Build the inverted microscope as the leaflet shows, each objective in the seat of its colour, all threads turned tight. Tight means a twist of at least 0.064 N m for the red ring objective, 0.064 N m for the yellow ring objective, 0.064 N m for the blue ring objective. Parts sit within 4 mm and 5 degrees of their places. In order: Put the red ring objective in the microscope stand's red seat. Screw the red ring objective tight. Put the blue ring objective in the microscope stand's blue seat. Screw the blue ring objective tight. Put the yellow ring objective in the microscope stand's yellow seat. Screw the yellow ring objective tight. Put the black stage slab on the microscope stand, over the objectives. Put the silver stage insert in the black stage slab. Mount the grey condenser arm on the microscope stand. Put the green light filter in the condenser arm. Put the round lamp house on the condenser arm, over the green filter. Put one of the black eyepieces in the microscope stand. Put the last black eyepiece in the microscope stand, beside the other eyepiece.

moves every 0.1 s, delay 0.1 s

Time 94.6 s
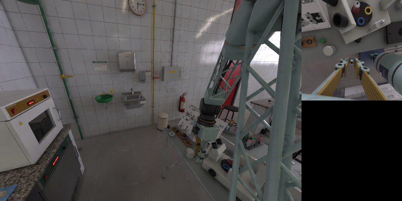C522 R579641363495600492512493401023e563459306

R542484474498479501500
R543482482499481500500
R545481492501484498500
R546479504503486497500
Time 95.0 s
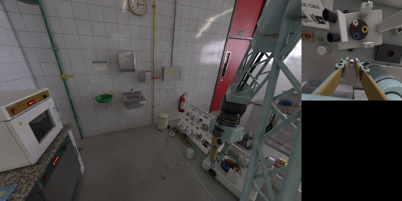C522 R598633355494600493539496408023e568456296

R546479511503488496500
R542487513503490496500
R536497512503491496500
R527510510503493496500
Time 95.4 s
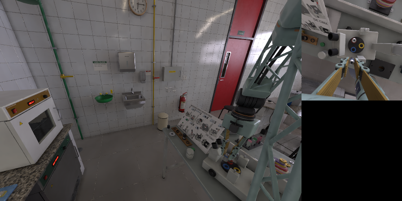C522 R615627360497600498554500416023e573457295

R516521506502496497500
R508526503
R503523501
R500516500
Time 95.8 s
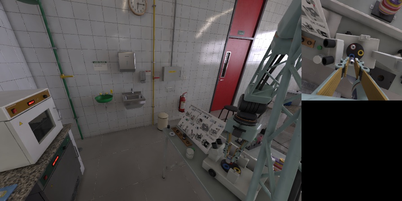C522 R620637362499600499557500418023e579460302

R500509500
hold
hold
hold
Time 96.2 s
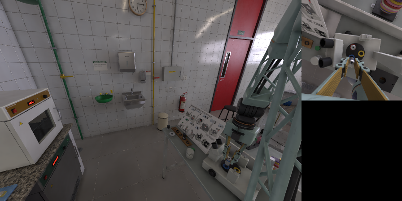C522 R620639362500600500557500418023e580460304

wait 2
R501503501
R502507502
R502509502
R501508501
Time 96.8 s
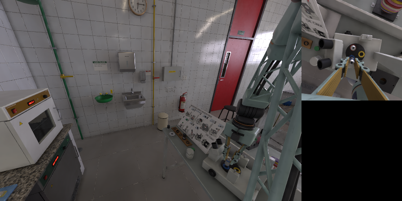C522 R620642362500600499557500418023e581462306

R500506500501500499500
R500504499
R500503500
R500503500
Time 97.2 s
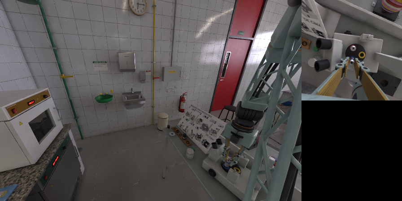C522 R620644362501600500557500418023e582462307

R500503500
R500503500
hold
hold
hold
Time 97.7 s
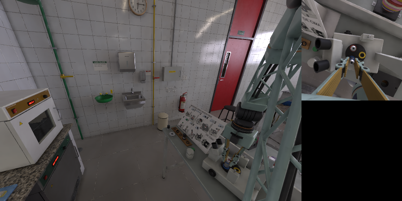C522 R620645362501600500557500418023e583462308

R500502500500517500500
R500502500500534500500
R500502500500540501500
R500502500500541501500
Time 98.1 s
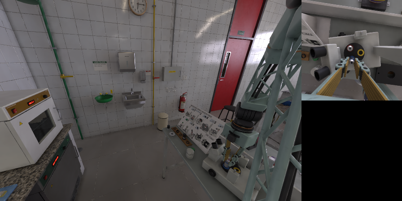C522 R620645362500600500519500402023e583462308

R500502500500540500500
R500502500500540499500
R500502501500541500500
R500502501501541500500
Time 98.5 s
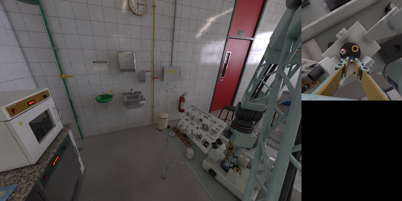C522 R620645362501600499458500409023e583462308

R500502501501540500500
R500502501500540500500
R500502501500541500500
R500502501501541500500
